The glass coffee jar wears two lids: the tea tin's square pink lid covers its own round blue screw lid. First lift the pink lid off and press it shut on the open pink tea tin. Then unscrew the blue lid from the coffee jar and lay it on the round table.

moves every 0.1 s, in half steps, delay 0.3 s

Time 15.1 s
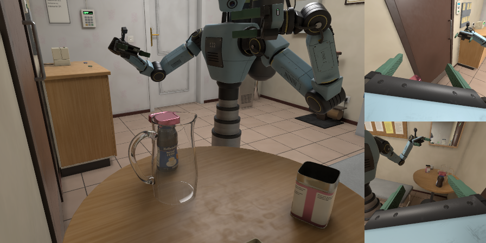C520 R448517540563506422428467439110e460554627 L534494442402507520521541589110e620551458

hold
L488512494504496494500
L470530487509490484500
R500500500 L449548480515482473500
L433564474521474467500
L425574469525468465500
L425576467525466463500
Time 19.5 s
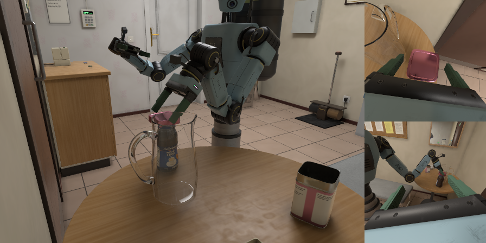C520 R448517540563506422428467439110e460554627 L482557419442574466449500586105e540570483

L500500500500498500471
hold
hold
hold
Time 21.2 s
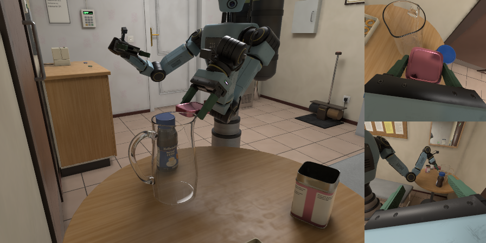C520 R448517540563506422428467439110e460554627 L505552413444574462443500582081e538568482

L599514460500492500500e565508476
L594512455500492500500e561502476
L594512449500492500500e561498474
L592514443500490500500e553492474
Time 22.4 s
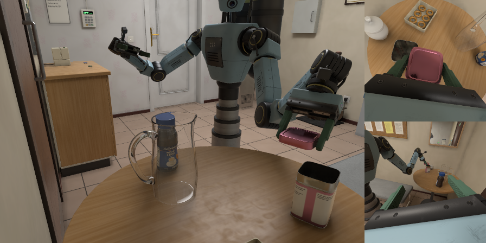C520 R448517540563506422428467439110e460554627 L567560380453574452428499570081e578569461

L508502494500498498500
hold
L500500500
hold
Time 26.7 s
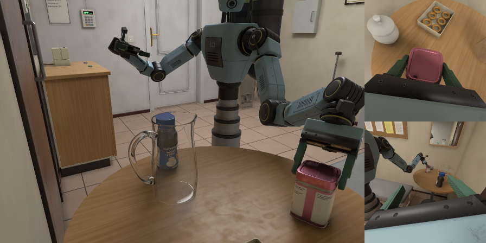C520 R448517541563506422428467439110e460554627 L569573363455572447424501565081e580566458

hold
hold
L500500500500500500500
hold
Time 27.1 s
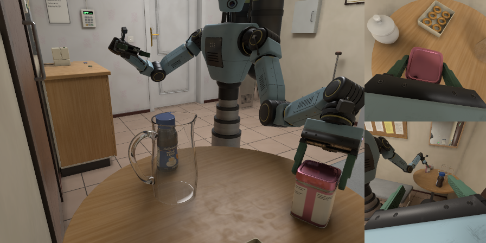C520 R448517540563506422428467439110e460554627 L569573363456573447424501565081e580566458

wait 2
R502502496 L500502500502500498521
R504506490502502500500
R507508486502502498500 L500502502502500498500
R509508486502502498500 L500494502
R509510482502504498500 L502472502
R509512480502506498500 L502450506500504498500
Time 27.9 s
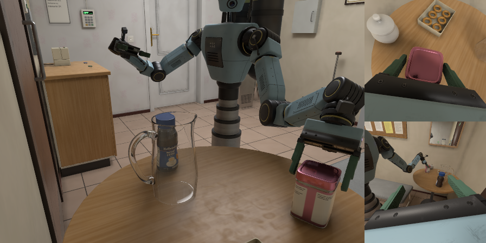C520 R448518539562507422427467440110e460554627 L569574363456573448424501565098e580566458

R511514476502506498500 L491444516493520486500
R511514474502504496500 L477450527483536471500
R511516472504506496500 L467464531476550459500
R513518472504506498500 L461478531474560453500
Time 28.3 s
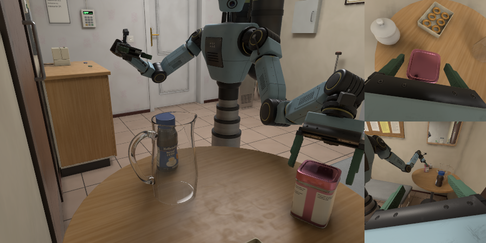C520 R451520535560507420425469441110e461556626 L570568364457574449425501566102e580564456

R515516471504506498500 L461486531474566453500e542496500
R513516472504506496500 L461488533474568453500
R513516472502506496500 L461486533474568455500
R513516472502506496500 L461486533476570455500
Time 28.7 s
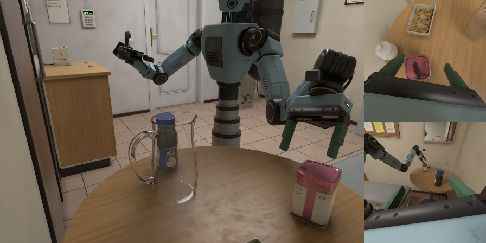C520 R453523529557507418422472443110e462558625 L563560371461578451457531585102e585564456

R515516471504506498500 L461486531476570457500
R513516472504506498500 L461486531478570459500
R513516472502506496500 L461484533478572459500
R513516472502506496500 L461484531478574459500
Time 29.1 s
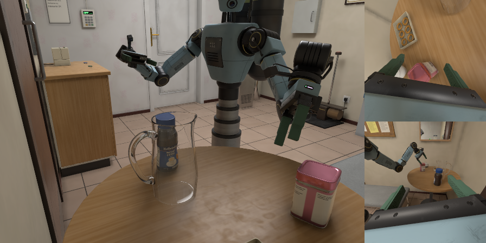C520 R456527523554507416419476446110e464561622 L555557378465582455518553583102e594561454

R513516472504506496500 L461486531481574461500e543444474
R513516472504506496500 L461486533483574463500e545434472
R513516472502506496500 L461486533483574463500e525440475
R513518472502506498500 L461484533483576465500e511444476
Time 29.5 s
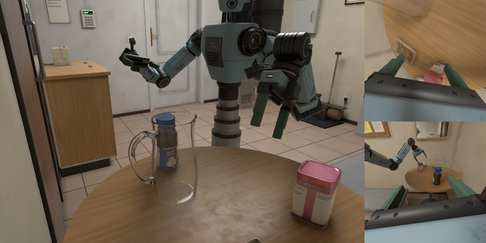C520 R459530516550508414416479450110e466562620 L546553385469586459573549548102e600555451

R513518472504506498500 L461484531485576467500
R513516472504506496500 L461484533487578466500
R513514472502506496500 L459484534487578468500
R513516472502506496500 L459484532487578470500
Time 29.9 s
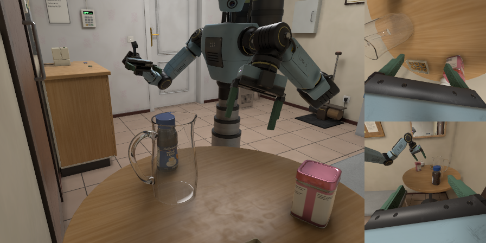C520 R462534510546508412414483453110e468564618 L537550392472589464596527492102e606541445

R513516472502506496500 L461484531489580470500
R513516472502506496500 L459484532489580472497
R513518472504506496500 L457486530489580474500
R513516474504506496500 L455488530491582474500e444502488
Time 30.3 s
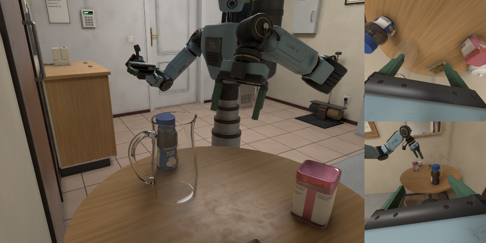C520 R465538504543509410411486456110e469566615 L528547400476592470578500437102e605528440

R513516474502506498500 L455490528491582474500e446492488
R513516472502506498500 L455492528493582474500e450486490
R513516472502506496500 L453492526495584476500e448478490
R513516472502506496500 L453492522495584478500e450474492
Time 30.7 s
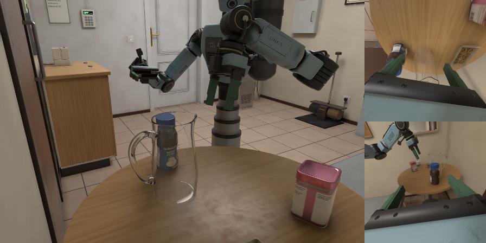C520 R468541497539509408409490460110e471567611 L519544407479595477525482405099e595525437

R511518472502506496500 L453496520495584480500e452482496
R511518472502506496500 L451498520497584482500e448482498
R511520474502506496500 L451500518497584484500e448474498
R511520474502506496500 L450500514497584484500e446480502
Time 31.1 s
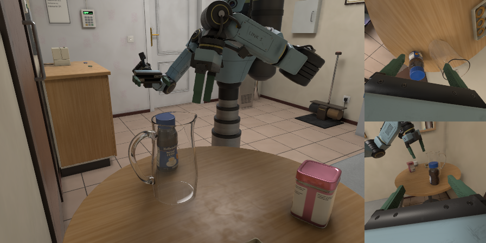C520 R470545491535510407407493464110e474569608 L509542412485598484460479411099e584521435

R509520476502506496500 L450500514499584486500e444478504
R507518478502504496500 L448502514501584486500e444478508
R505516480502504498500 L448502512502586488500e436480510
R503516484502504498500 L450508512504586490500
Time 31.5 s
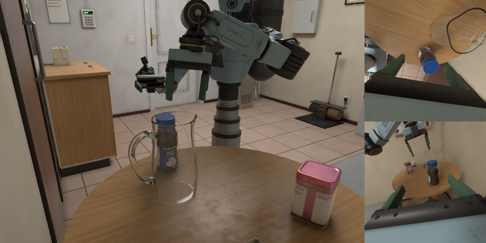C520 R473549485531510406405496468110e477570604 L498542416490599491412487454099e572517435

R503514486502504498500 L462522509504584490500
R504510488 L474532507504580492500
R504508492500502498500 L488530504504562496500
R502506494 L498524502504542498500
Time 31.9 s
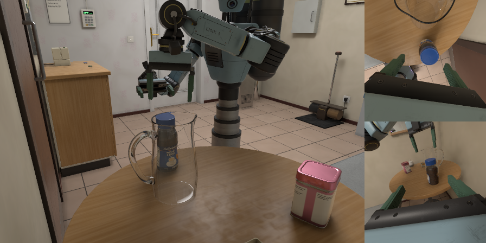C520 R474553480529510405404499471110e479571601 L487543419496600498401496516099e558513437

L500514502502522498500
R500502500 L500506500500508500500
hold
R500500500 L502500500500500500500
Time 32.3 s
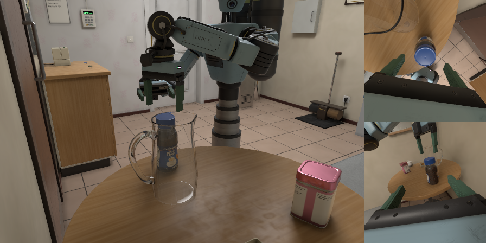C520 R475555478527510404404500473110e480572600 L484549420500600502420499560099e553514439

hold
hold
L500522500500500500495
L500542500500500500491
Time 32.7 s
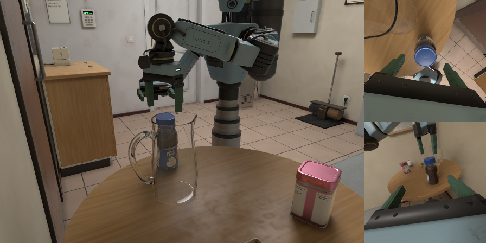C520 R475555478527510404404500473110e480572600 L484550420501600502422500563099e553514439

L500550500
L500544500
L500526500
hold
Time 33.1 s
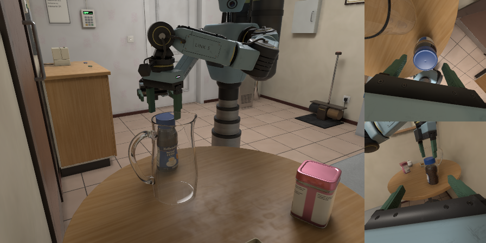C520 R475555478527510404404500473110e480572600 L484556420501600502422500563090e554516439

hold
L500498500500500500463
hold
L500500500
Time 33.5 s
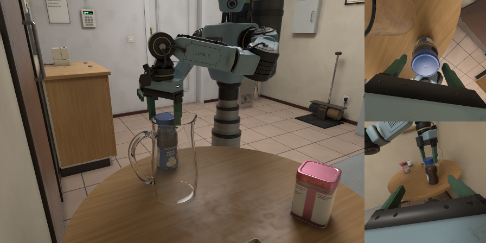C520 R475555478527510404404500473110e480572600 L484561420501600502422500563090e555519439

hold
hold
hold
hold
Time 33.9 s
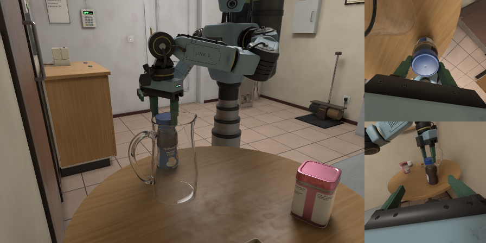C520 R475555478527510404404500473110e480572600 L484561420501600502422500563065e555519439

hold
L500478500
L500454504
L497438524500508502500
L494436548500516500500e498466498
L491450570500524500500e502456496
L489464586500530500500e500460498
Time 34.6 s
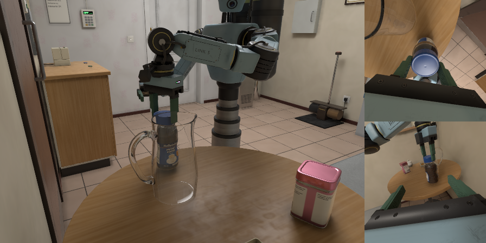C520 R475555478527510404404500473110e480572600 L484556421501600502422500563065e554517439

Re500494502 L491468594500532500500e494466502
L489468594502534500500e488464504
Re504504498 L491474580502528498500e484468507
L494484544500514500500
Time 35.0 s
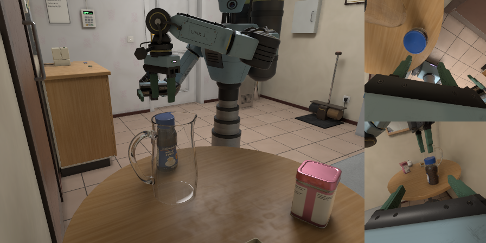C520 R475555478527510404404500473110e480572600 L482545435501600501434500575062e554509438

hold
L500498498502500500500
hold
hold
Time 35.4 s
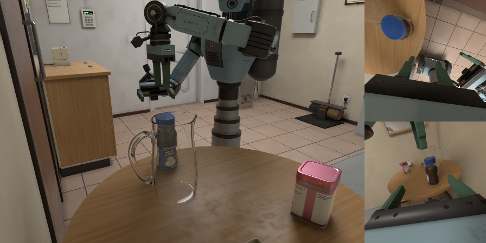C520 R475555478527510404404500473110e481572599 L481540451501600501449500586053e552503440

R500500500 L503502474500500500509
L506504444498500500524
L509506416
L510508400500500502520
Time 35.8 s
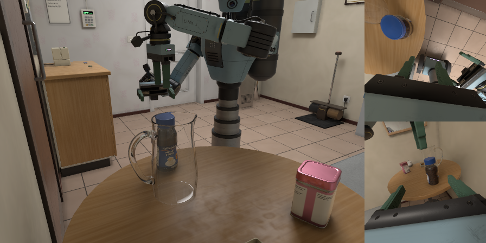C520 R475555478527510404404500473110e481572599 L481539451501600501450499586053e551503440

L510516396
L511524406498500502506
L506534442
L501538478
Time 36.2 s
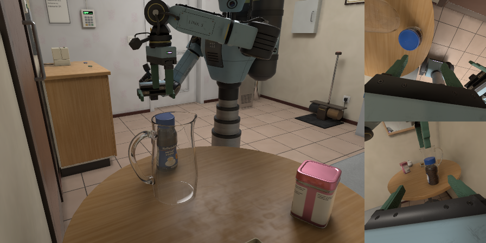C520 R475555478527510404404500473110e480572599 L482541434501600501450500586091e554504439

L498528496
L500512500
hold
L500500500
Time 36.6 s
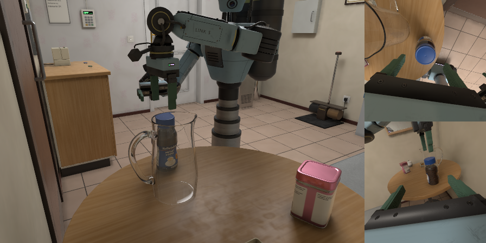C520 R475555478527510404404500473110e480572599 L484547421500600501450500586097e555506438

L498500500
hold
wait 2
L500522500500500500497e506502500
L498546502500500500493
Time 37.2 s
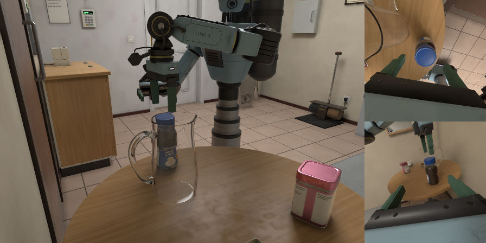C520 R475555478527510404404500473110e480572599 L484549421500600500450500586097e555507438

L498554502
L498548500
L500528500
hold
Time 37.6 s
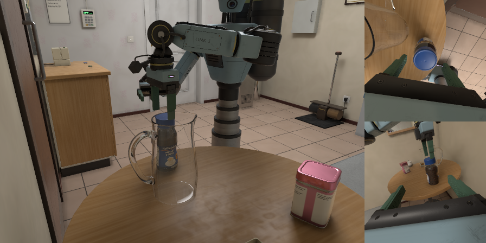C520 R475555478527510404404500473110e480572599 L483555421500600500450500586090e555508438

hold
L500500500500500500463
hold
hold
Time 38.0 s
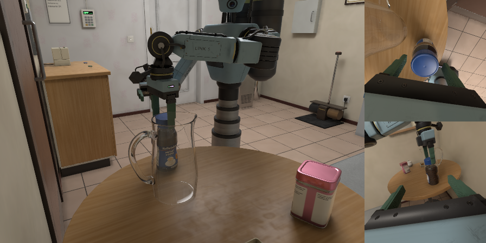C520 R475555478527510404404500473110e480572599 L483560421500600500450500586090e556511438

hold
hold
hold
hold
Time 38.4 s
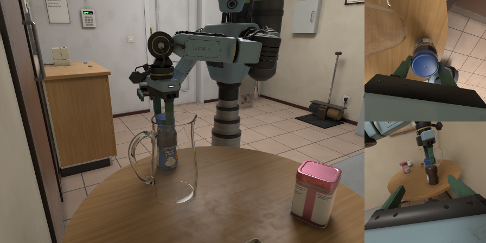C520 R475555478527510404404500473110e480572599 L483560421500600500450500586064e556511438

hold
L500478500
L500454504
L497438522500502502500
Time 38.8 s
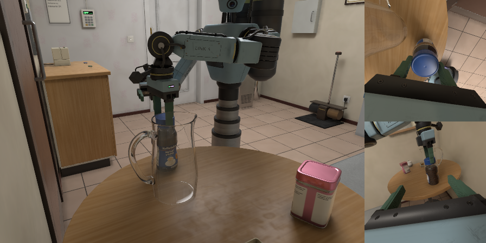C520 R475555478527510404404500473110e480572599 L483560421500600500450500586064e556511438

L496436546500504502500
L493446570500506500500
L491456586500508500500
L489462594500508500500e490482504
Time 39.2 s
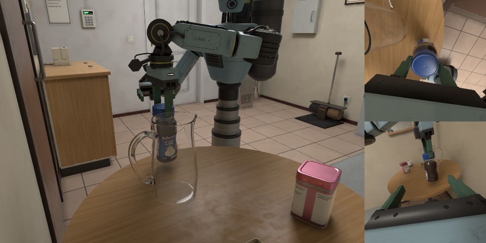C520 R475555478527510404404500473110e480572599 L483551424500600500450500587064e555509438

L489462594500508500500e484480507
L491462592500508500500e478486509
L493466586500508500500e476476511
L492474564500506498500e482470511
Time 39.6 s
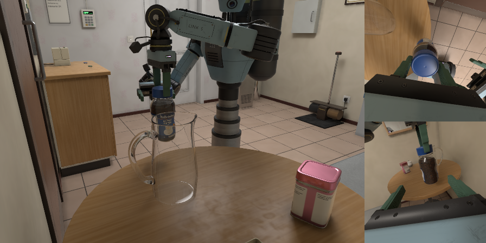C520 R475555478527510404404500473110e480572599 L481542443500600500455500589064e554505438

L496480542502504500500e484476509
L497488522502502500500
L500494508
L500496502
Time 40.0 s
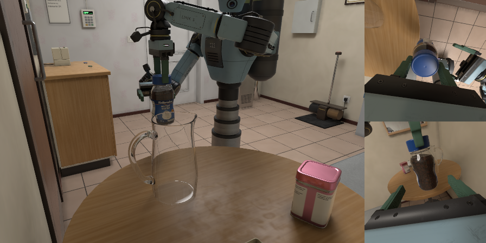C520 R475555478527510404404500473110e480572599 L479536459500600500460500592064e550500441

hold
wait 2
R505502482
R513504464500500500497
R516504451
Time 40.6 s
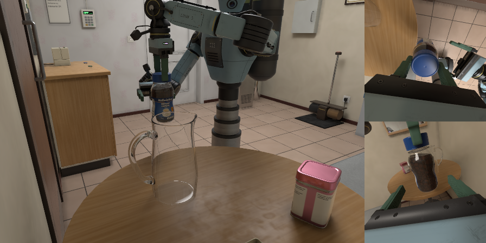C520 R475555478527510404404500473110e480572599 L479535461500600500461500592064e549499441

R516504445
R518504443
R520504443500500500497
R516504451
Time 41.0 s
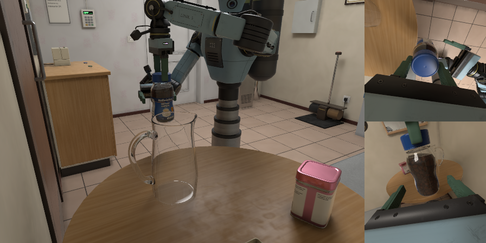C520 R477555471527510404404500473107e482571593 L479535461500600500461500592064e549499441

R511504464
R505502482
hold
hold
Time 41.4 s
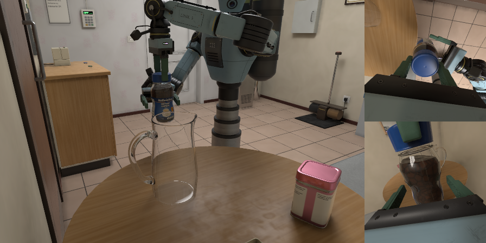C520 R480556459528510404404500472104e484567583 L479536461500600500461500592064e549499441

R500500502500500500460
R500500500500500500460
R500500500500500500464
hold
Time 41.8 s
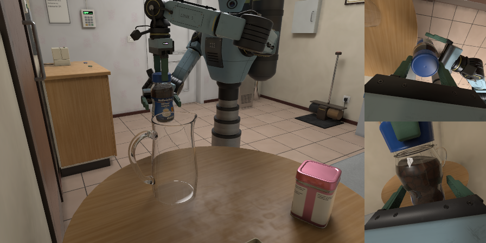C520 R481557457527510404404500472104e485566581 L479535461500600500461500592064e549499441

hold
hold
hold
hold
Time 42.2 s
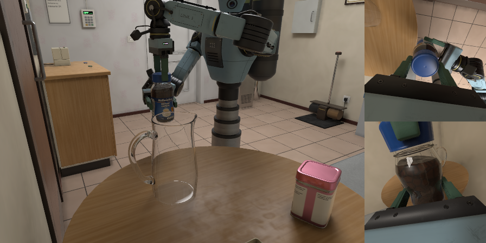C520 R481557457527510404404500472076e485566581 L479535461500600500461500592064e549499441

L500498500500488500500
L500496500500470500500
L500496500498446502500
L498496498498424502500
L498496500500408502500
L498496500500396502500e504490500
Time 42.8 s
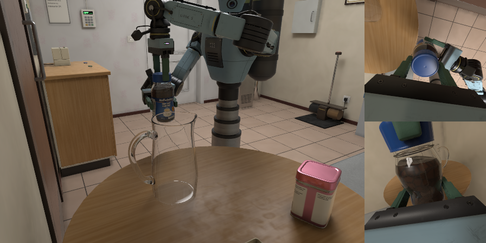C520 R481556457530510405405501470075e485565580 L479535461501600501450500587064e549499441

L498496500500392502500
L500494502500394502500
L500494502500396502500
L500494502500398502500e502492500
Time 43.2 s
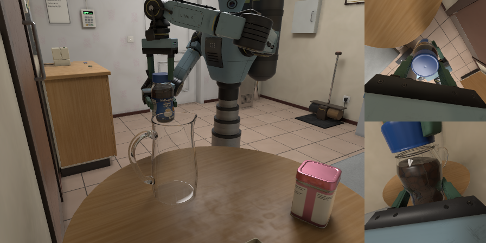C520 R481557457529510405404500471073e485565580 L479536461500600500407500535064e549498441

L500494502500398502500
L500494502500398502500
L500496502502398502500e502494500
L498494502502398502500
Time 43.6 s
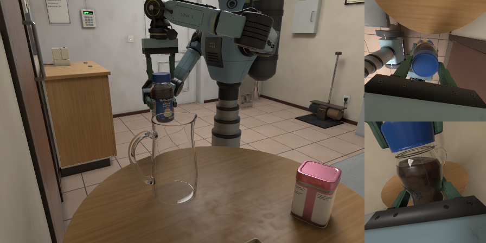C520 R481556457527510404404500472073e485566581 L479535461500600499409500459064e549497441

L498494502500398502500
L498494502500398502500e506490500
L500494500500398502500
L500494500500398502500
